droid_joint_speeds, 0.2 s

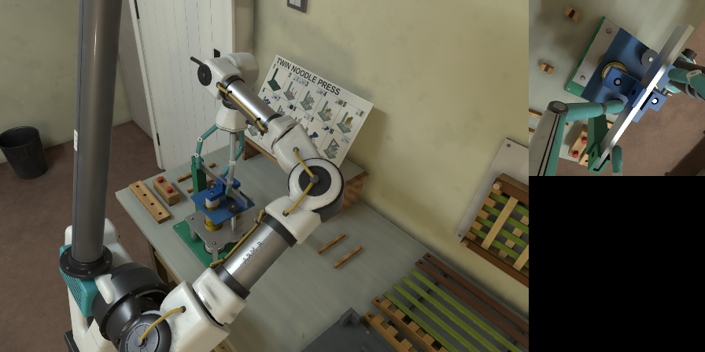R joints 133 5 -78 91 128 -103 -87, 481 136 249, -18 -1 -98, -98 -2 18, 93, tips 0 4 195, 70 41 199, -64 37 199. Torso joints 151. Base. Camera 21 -544 929, 51 57 -64, 77 -64 4

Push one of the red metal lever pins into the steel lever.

[0.04, -0.02, 0.06, -0.09, 0.04, -0.09, 0.00, 0.47, 0.000, 0.000, 0.000, 0.000, 0.000, 0.000, 0.000, 0.000, 0.000, 0.000, 0.000, 0.000, 0.00]
